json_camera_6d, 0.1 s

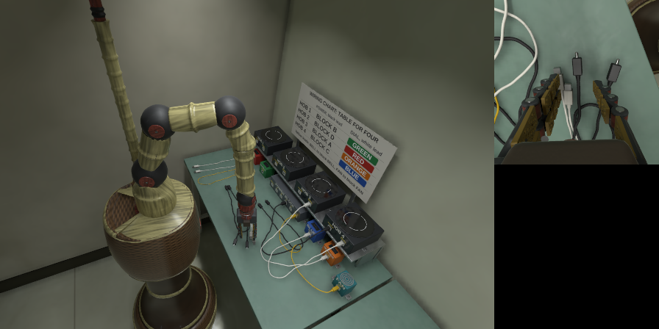R 2 350 1290, 2 76 65, -100 1 3, 50. Base. Camera 1164, 7 -75 -65
{"arm": {"position": [0.002, 0.350, 1.290], "rotation": [-0.017, 0.647, -0.762, -1.000, 0.006, 0.027], "gripper": 0.050}, "base": [0.000, 0.000, 0.000]}

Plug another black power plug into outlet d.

{"arm": {"position": [0.004, 0.354, 1.285], "rotation": [-0.016, 0.650, -0.760, -0.999, -0.035, -0.009], "gripper": 0.050}, "base": [0.000, 0.000, 0.000]}
